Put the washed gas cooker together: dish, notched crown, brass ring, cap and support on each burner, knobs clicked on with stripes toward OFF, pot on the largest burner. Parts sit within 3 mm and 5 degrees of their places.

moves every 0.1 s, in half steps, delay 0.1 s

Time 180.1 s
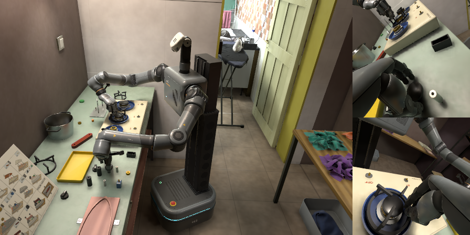C530 R407706616515599498575487435000t517539622i524554625m506553624r486543556e427682701 L418729516500600502528502404055t517489623i527418625m506418625r487460567e507679508

R500510500
L501508498
hold
Lt500496501i500503500m500503500
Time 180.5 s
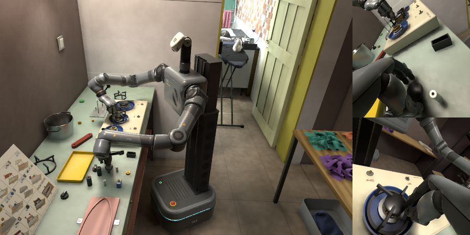C530 R407708616515599498575487435000t517539622i524554625m506553624r486543556e427683701 L418729516499600501528501404055t517489623i527418625m506418625r487460567e507679508

Lt500491500i499508500m500508500
Lt500487500i499512500m500512500
Li499511500m500511500
R498500499 Lt500488500i500505500m500505500
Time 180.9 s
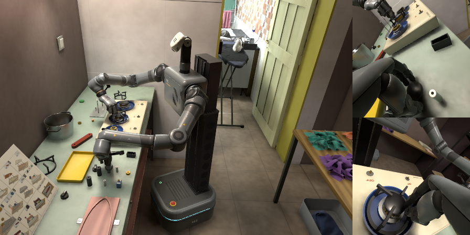C530 R408708616515599498575487435000t517539622i524554625m506553624r486543556e427683701 L418729516499600501529501404046t517487624i526424625m506425625r487460567e507679508

Lt500499500i500501500m500500499
Lt501493499i500503499m500501499r500500498
Lt501487497i500507498m500505498r500500497
Ri497468481 Lt501484497m500506498
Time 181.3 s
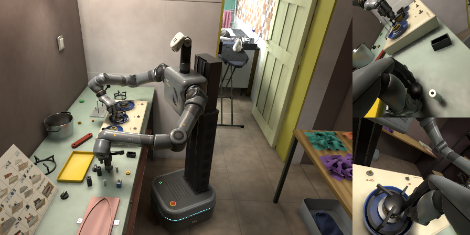C530 R407708616515599498575487435000t517539622i524554625m506553624r486543556e427683701 L418729516500600501529501404039t517484624i526428625m506429624r487460567e507678508

Lt501483497i499508499m500507499r500500497
Lr500500497
Li499509499r500500497
Lt502483497r500500497
